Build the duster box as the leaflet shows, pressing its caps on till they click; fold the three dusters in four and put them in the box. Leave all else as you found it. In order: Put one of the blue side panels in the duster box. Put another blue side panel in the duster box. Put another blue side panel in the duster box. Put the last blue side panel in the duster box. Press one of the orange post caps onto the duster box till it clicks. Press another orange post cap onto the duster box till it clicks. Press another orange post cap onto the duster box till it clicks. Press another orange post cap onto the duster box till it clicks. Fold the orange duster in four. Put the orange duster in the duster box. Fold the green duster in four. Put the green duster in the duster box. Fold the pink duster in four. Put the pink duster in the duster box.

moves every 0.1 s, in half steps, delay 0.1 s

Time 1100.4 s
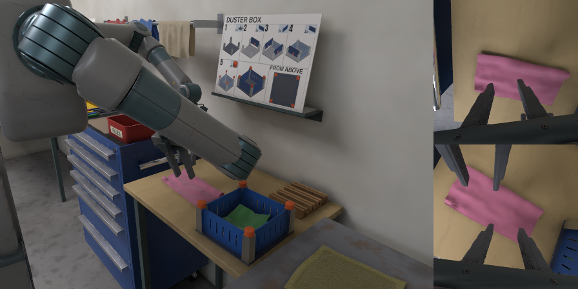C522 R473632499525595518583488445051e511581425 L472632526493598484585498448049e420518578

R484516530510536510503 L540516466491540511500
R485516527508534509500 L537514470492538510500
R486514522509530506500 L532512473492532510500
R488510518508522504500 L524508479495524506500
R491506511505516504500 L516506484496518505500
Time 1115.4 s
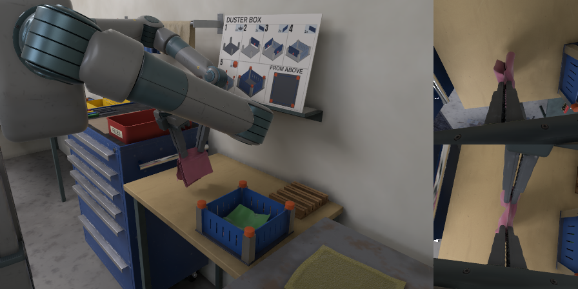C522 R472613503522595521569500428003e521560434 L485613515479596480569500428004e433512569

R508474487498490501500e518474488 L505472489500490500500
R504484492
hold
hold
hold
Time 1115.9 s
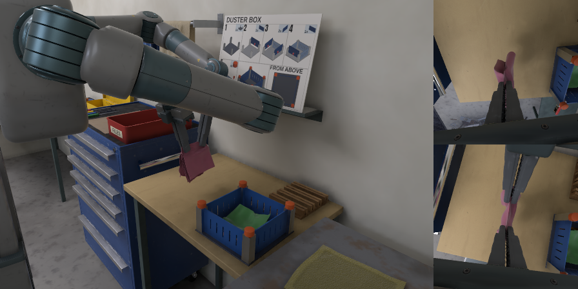C522 R474608501520596521574500433003e525553433 L486608514481596479574500433004e433508569

hold
hold
hold
hold
hold
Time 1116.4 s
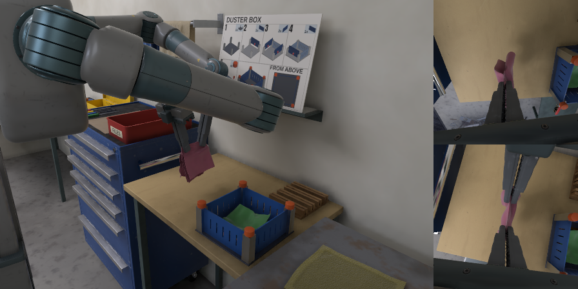C522 R474608501520596521574500433003e525553433 L486608514481596478574500433004e433508569

hold
hold
hold
hold
hold
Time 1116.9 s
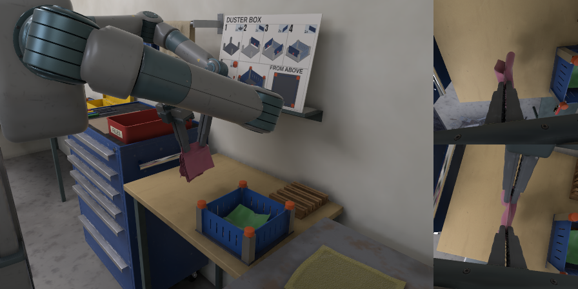C522 R474608501520596521574500433003e525553433 L486608514481596478574500433004e433508569

hold
hold
hold
hold
hold
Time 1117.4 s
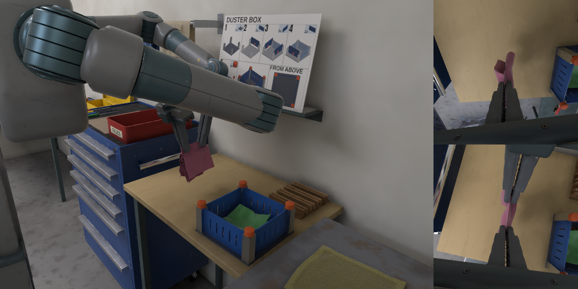C522 R474608501520596521574500433003e525553433 L486608514481596478574500433004e433508569

hold
hold
hold
hold
hold
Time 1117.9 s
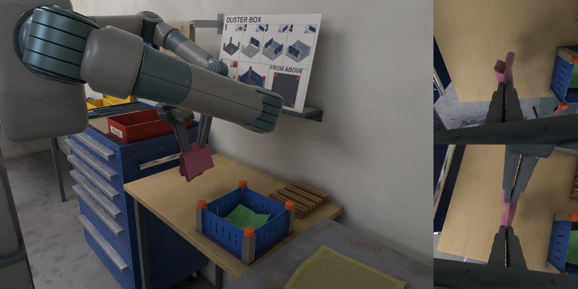C522 R474608501520596521574500433003e525553433 L486608514481596478574500433004e433508569

hold
hold
hold
hold
hold
R503494493502496499500 L501494494500496500500
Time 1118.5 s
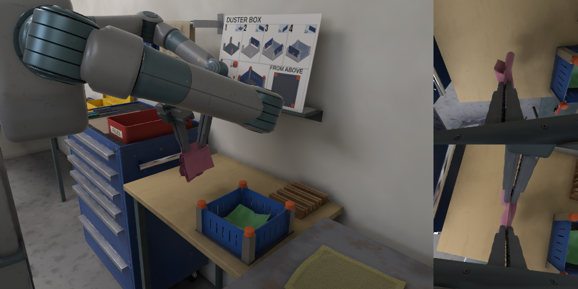C522 R474608501520596521574500433003e525553433 L486608514481596478574500433004e433508569

R509490489502492499500 L506490491500492500500
R522484480500484500500 L513482484500484500500
R533476470500478500500 L521476478500478500500
R544470462500470500500 L528470471500470500500
R552464455500466500500 L533464467500466500500
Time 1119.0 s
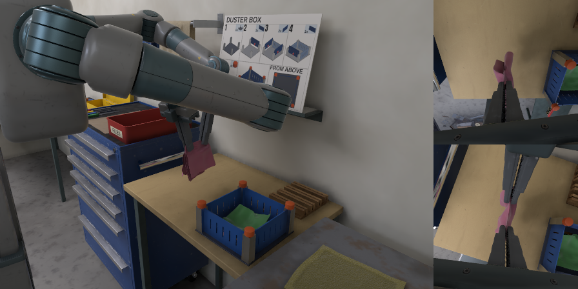C522 R478605498518596523580500440003e528551428 L489605511483596477580500440003e434507568

R557464452500462500500 L537462465500462500500
R559462452500460500500 L537462465500460500500
R560468454498460501500 L538468464499460498500e519482482
R563472457500460500500 L541472465499458498500e521478478
R567480459500460500500 L544478465499458498500e523484477
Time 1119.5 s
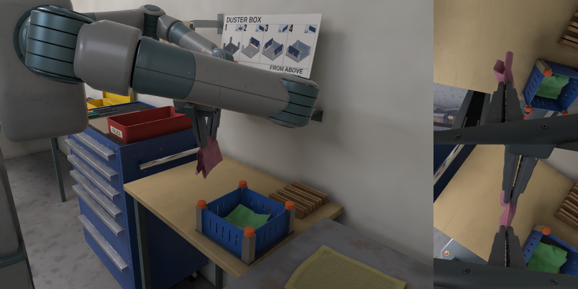C522 R491598488510596527593500464003e537542408 L497598504489596473593500464003e436503566

R569484460500458500500 L545484467500458500500
R573486462500458500500 L547488466500458500500
R572488463500458500500 L548490467500458500500
R573492465502458499500 L548492467499458498500
R573494469501458497500 L549494469499458498500
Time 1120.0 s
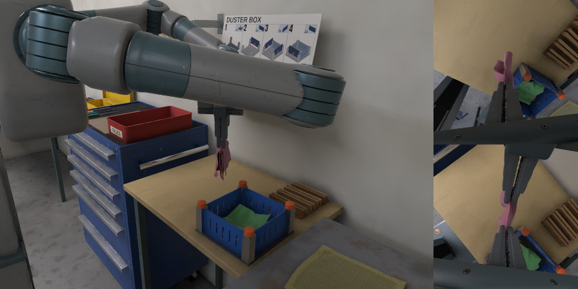C522 R506595480501596529600501494003e541535386 L507596497498596471600500494003e441499560

R576496472501458497500 L550496471499458498500
R575498475499458498500e498482451 L551498472499458498500
R578502476500460500500e497482461 L552502474500458500500
R577504479500460500500 L551504472500460500500
R577506479502460499500 L553506471500460500500e536496454
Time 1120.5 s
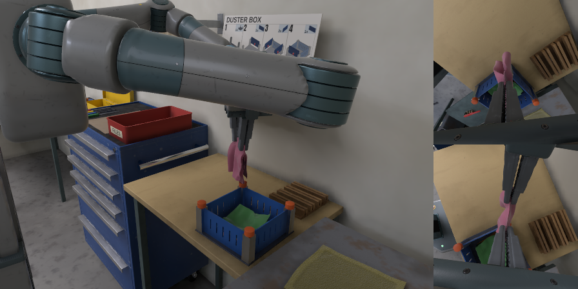C522 R522595474493596528597500523003e540530372 L518596491507596471597500524003e447498554

R577508479501460497500 L553508471501460497500
R577512479501460497500 L555512470501460497500
R575518478499460498500 L556516469501462497500
R575520478499462498500 L555520470500464500500
R573524479499464498500 L553524468499464498500
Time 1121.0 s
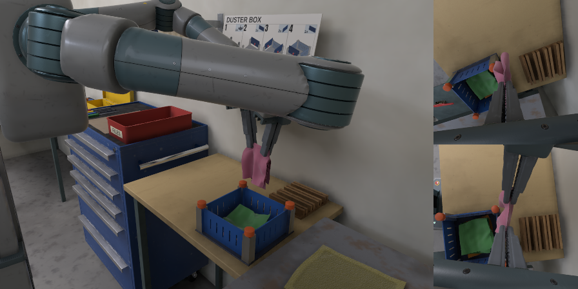C522 R539598470485596525586500550003e540530368 L530599485515596475586500550003e454497544

R564532480501468497500 L546532468499466498500
R551542479502472499500 L536542471501470497500
R531548479502476499500 L521548471502476499500
R517548479499482498500 L508548473502484499500
R500542478499488498500 L495542475500488500500
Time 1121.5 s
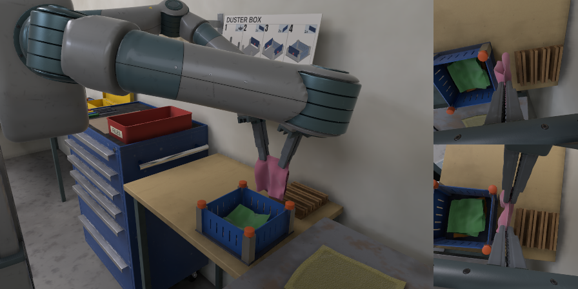C522 R551607465480595522574500567003e539533369 L539607478520596478574500568003e461501533

R490532478 L486532476
R486518483 L486518483
R490508490
R495502496
R497500499500498500500
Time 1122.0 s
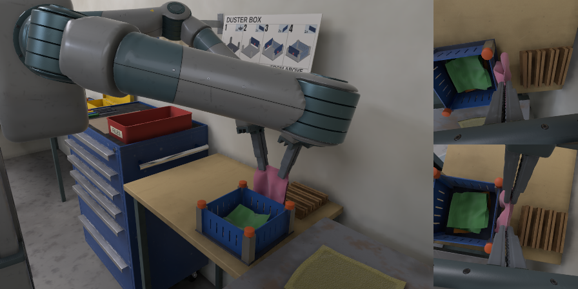C522 R550612462480596521571500570003e539536367 L538612474521596479571500570003e463503529

hold
L496498501
hold
R493498497 L492500496
R487504487 L485506489
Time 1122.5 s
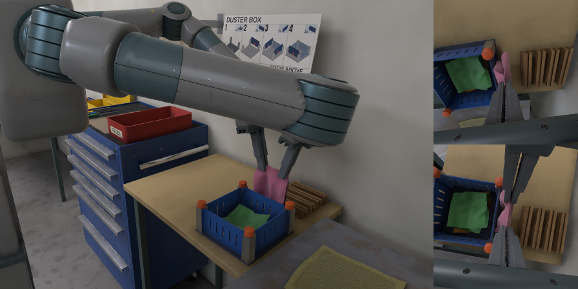C522 R550613462479596521571500571003e539536367 L538613474520596479571500570003e463503529

R479512480 L478512481e502510496
R474516476 L474516476e502518499
R473518475e495504479 L473518475e503518498
R473518475 L473518475e503522498
R473518475 L473518478e503526501
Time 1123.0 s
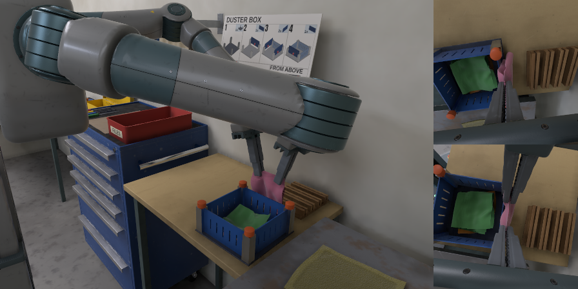C522 R546616458480596521571500571003e538537363 L534616470520596479571500570003e464504529

R471520476 L471520476e501532504
R471520476 L473520478
R474520476 L473520475
R474520476502500499500 L474520476502500499500e504524495
R474522476 L474520476503500498500e502528499
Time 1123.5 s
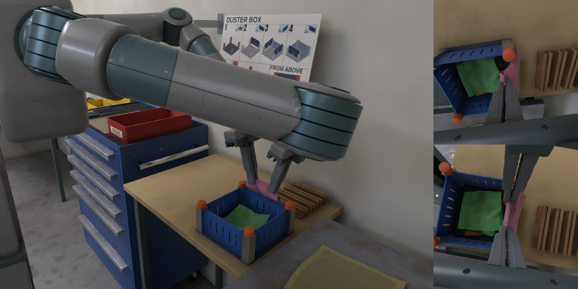C522 R541620453480596521571500571003e536538358 L529620465520596479571500570003e464508529

R474522476503500498500 L473522478502500496500e501532502
R475520478 L474522476502500496500e501538502
R474520479502500496500 L475522478502500496500e501536502
R474522479502500496500 L475520478502498496500e504528495
R474522476504500495500e492510488 L474522479504500495500e504526492
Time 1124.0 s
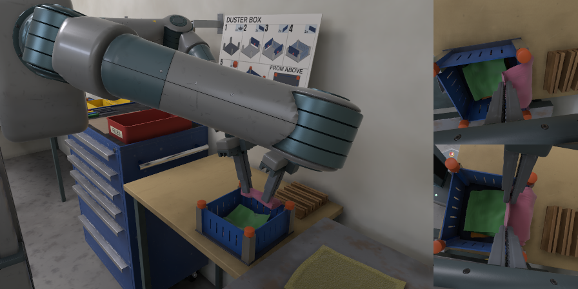C522 R537625448481596522571497570003e534539352 L524626460522596481571497570003e464513529

R475520478e487508475 L473520478e505534497
R474520476505500497500e486508473 L475522478505500497500e501542497
R474522476505500497500 L475522478504500495500
R475520478504500495500 L475520478504498495500
R475520478504500495500 L473520478504500495500
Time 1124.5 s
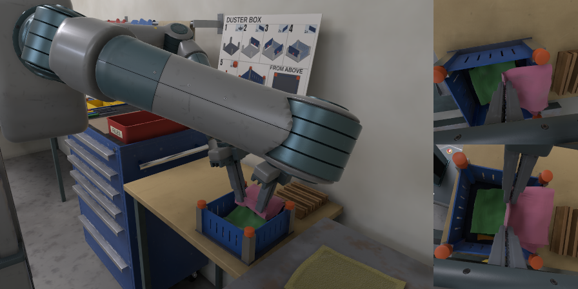C522 R532630443484595525571493570003e531541346 L520630455525595484571493570003e465519528

R475520478504500495500 L473520478504500495500e500540493
R473520478505498497500 L474520476504500495500e498548494
R473520478504498495500 L475520478504500495500e499548491
R474520479505500494500 L475520478505500494500
R475520478505500494500 L475520478505500494500
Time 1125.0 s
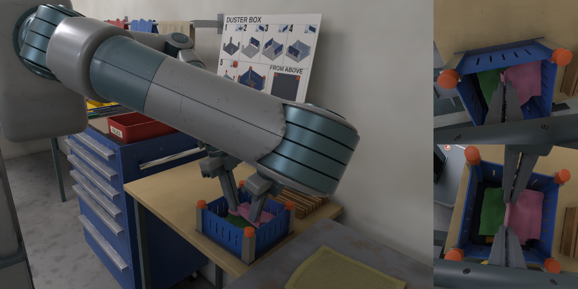C522 R527635438487595528570489570003e528542340 L515635451528595486571489570003e465527526

R475520478507500495500 L473520478
R475520478505500497500 L475520478505500497500e498542487
R476518480505500497500 L478518481505498497500e494546495
R480514485502500496500 L480514485504498495500e494544495
R485510489502500496500 L486508490
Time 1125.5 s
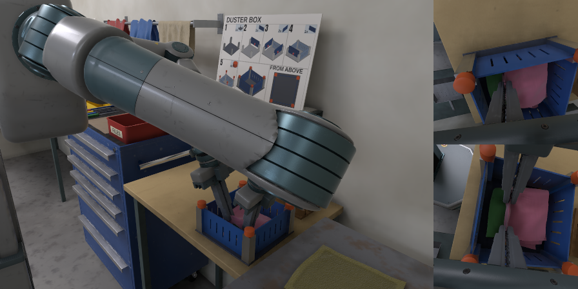C522 R523639434490594532570484569003e525543335 L510640446531594490570484570003e465534523

R488506493 L488506493
L493502497502500499500
hold
hold
hold
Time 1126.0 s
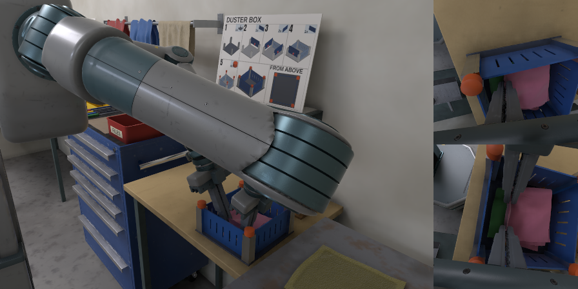C522 R521641433491594532570483569003e523543333 L509641445533594491570483570003e464537523

hold
hold
R497496502 L497498502
hold
hold
R497498502
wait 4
R497498499500500500510 L497498499500500500510
R497498499500500500506 L497498499498500501506
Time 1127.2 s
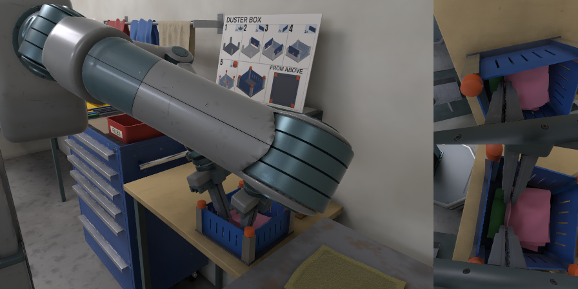C522 R521641433491594532570483569003e523543333 L509641445532594491570483569003e464537523

R497498499498500501504 L497498499498500501503
hold
R497498502498500501506 L496498501498500501506
R497498502498500501500
R496496501498500501500 L496496501498500501500
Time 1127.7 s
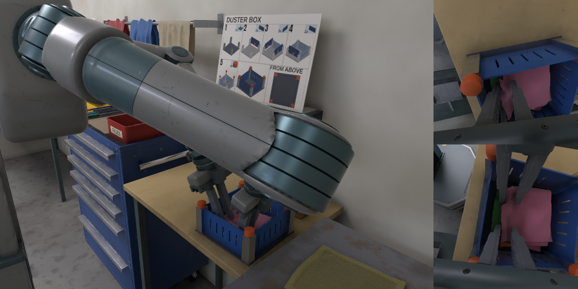C522 R521641433490594532570484569021e524543334 L509641445532594490570484570021e464537523

R496496501497500502500 L497496499497500502500
R497496499497500502500
R497496499495500503500 L497496499495500503500
R496496498495500503500 L494496499496500505500
R492492496495500506500 L493492497495500506500
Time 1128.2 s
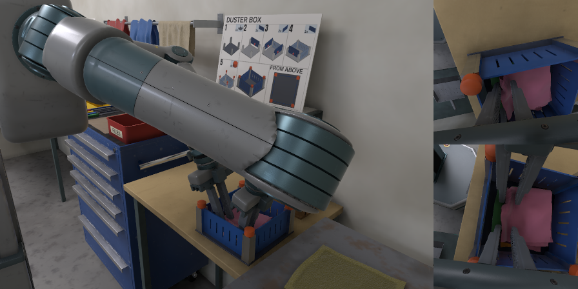C522 R521640433489595530570486570021e524543335 L509641445530595488570486570021e464537524

R491490494493500507500 L491490494491500508500
R490486492491500508500 L490486492490500510500
R488482493490500510500 L488482493490500510500
R488478493490500510500 L488478493491500508500
R491472494493500507500 L489474495493500507500
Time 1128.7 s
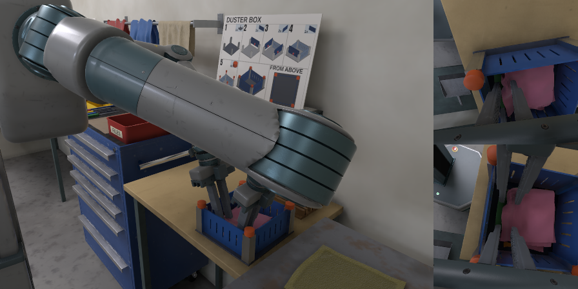C522 R520639432484596525571494570021e525543336 L507639444524595483571494570021e463536526

R494466495495500506500 L492466496
R497460495 L493458500497500502500
R499450496 L494450502
R502444496 L493444505498500501500e502456511
R502438499 L495440506e502452511
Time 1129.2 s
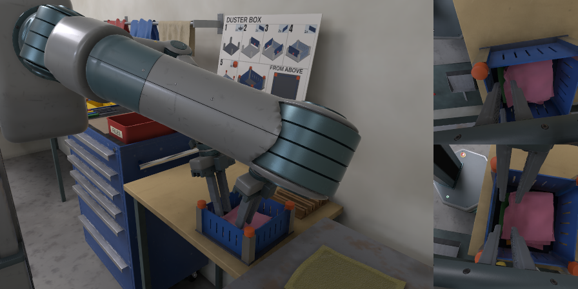C522 R519632430480596521571500570021e526540336 L506632443521596480571499571021e463532529

R502438499498500501503 L494438509498500501503
R503440501497500499500 L493440515
R504442502496500498505 L491444523499500498505
R503446505497500495500e509474506 L489450534498500497500
R503450505494500495504 L486456543497502495504
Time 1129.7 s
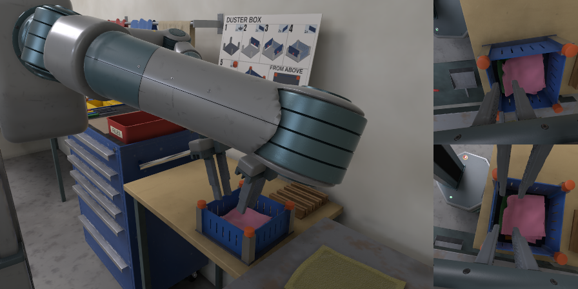C522 R520619430480596520571500570027e527535334 L506620446521595479571500571027e462523533

R502452506493500493500 L485458552494502495500
R503454508492500491504 L481462557493502493505
R503456508490500490500 L481462561493500493500
R503458508490500490504 L480464560493500493503
R503460508492500491500 L482466556494500495500e457480561
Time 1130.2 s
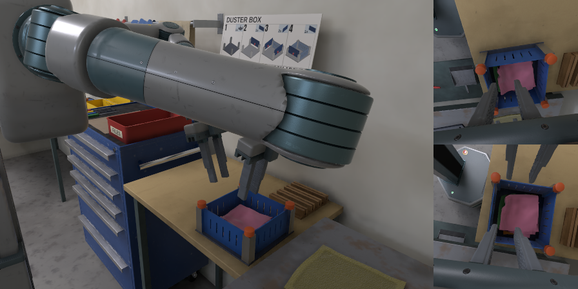C522 R522610431485598515571500570035e529530337 L503611456525594475571500570036e455518546

R502464506493500493500 L485472549494500495500e460482554
R501472504494500495500 L489478537
R498480504 L491484526498500497500
L493490515
hold
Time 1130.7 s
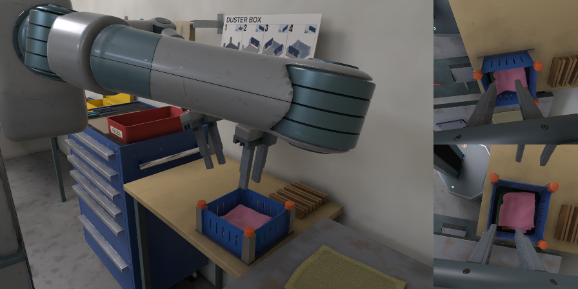C522 R522603433490599510571500570039e531528341 L500606466528592471571500570039e447514556

hold
hold
R499494496500500500503 L492494506500500500503
R502490489499500498509 L486490515500502500509
R507484478499502498500 L473482528
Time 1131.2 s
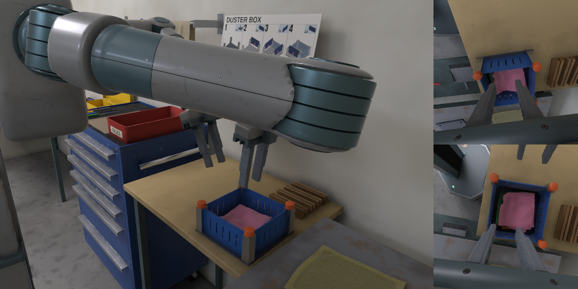C522 R522603433490599510571500570042e531528341 L500605467529591471571500570042e446514557

R512478468499502498508 L462476543501502502509
R518472459 L451468556e451462546
R521466449497502499509 L443464566502502503508
R522464446 L439460571502502503500
R523462445499502498508 L436460573503502505508
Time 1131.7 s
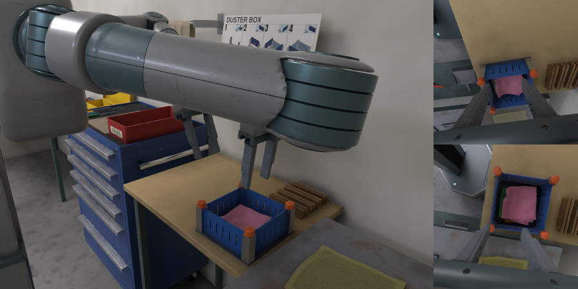C522 R526598426491599510572500569065e528525335 L493600476528592472572500569065e437508565

R523464445499502498500 L436460573
R525464444499502498508 L437460575504502502509e421458547
R525464444497502499500 L437460575504502502500e417456545
R523464445497502499506 L438460572505502504506
R521466449496502498500 L443462566
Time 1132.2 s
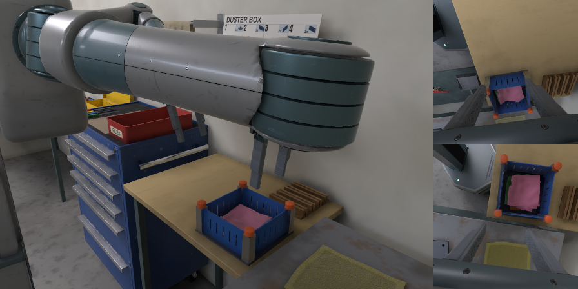C522 R531591414492599509573500568081e522521324 L480592491526593473573499568082e421500577

R518470456498502497503 L449468559502502503500
R513476467 L460476544
R510482476 L471482532
L482490517
L491494508501500502503
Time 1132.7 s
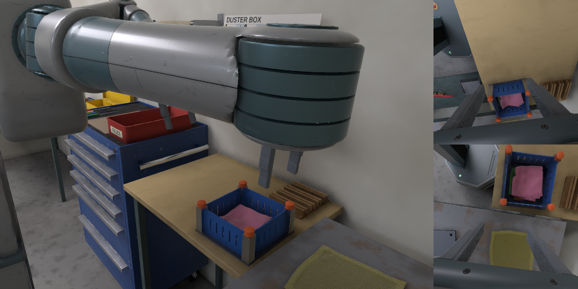C522 R535585405493599508574500567090e517518318 L471586502524594474574500568088e406495583

hold
R497498499
hold
hold
hold
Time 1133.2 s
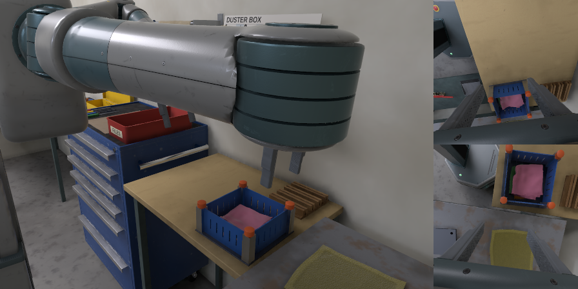C522 R536585405493599508574500567090e517518318 L470585503523594475574500568091e405494583

hold
hold
hold
hold
hold
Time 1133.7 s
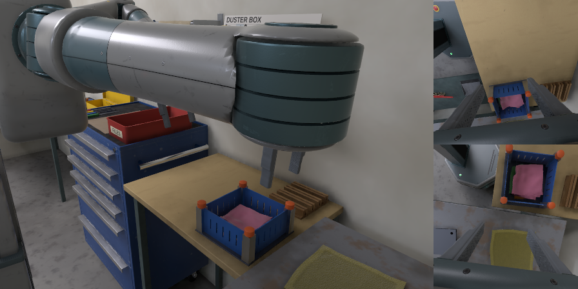C522 R536585405493599508574500567090e517518318 L470585503523594475574500568091e405494583

done
